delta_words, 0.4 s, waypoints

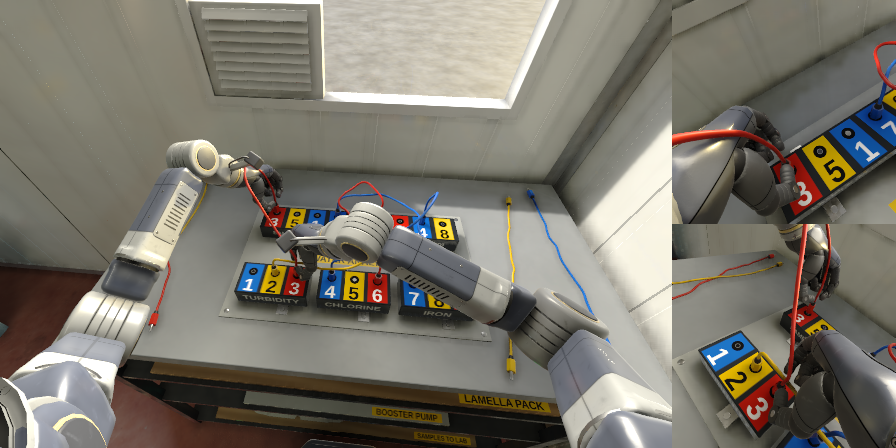R -81 511 354, -32 94 -13, -38 0 92, 9, tips 17 30 106, 17 65 108, 6 44 74, -10 40 66, -21 39 59. L -147 509 542, 33 94 -9, -27 0 -96, 10, tips 18 -29 106, 18 -65 108, 7 -43 74, -10 -40 66, -21 -39 60. Base. Camera 1387, 0 73 68, 100 0 0

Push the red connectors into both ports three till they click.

R right 0 close 8t500504500i501491500m500500500r500500500l500500500 L right 0 close 7t499495500i500507500m500500500r500500500l500500500 B500500500
